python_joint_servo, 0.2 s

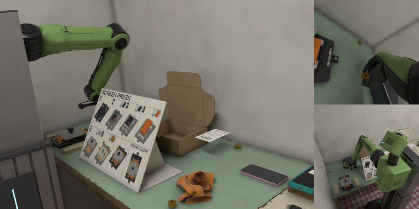R joints -57 90 111 -57 106, 316 -541 57, -8 -33 -94, 85 -52 11, 16, tips 14 32 124, 24 63 125, 6 63 124, -10 42 56. Torso joints 707. Base. Camera -1120 67 528, 82 -50 -26, -54 -83 -10
arm.servo_j([-0.999, 1.574, 1.943, -0.988, 1.846])
arm.gripper.move(0.016)
arm.move_thumb(0.014, 0.032, 0.124)
arm.move_index(0.024, 0.063, 0.125)
arm.move_middle(0.006, 0.063, 0.124)
arm.move_ring(-0.010, 0.042, 0.056)
torso.move(0.707)
base.move(0.000, 0.000, 0.000)

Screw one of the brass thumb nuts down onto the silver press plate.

arm.servo_j([-0.964, 1.529, 1.941, -0.984, 1.789])
arm.gripper.move(0.001)
arm.move_thumb(0.017, 0.051, 0.118)
arm.move_index(0.022, 0.052, 0.121)
arm.move_middle(0.006, 0.054, 0.121)
torso.move(0.717)
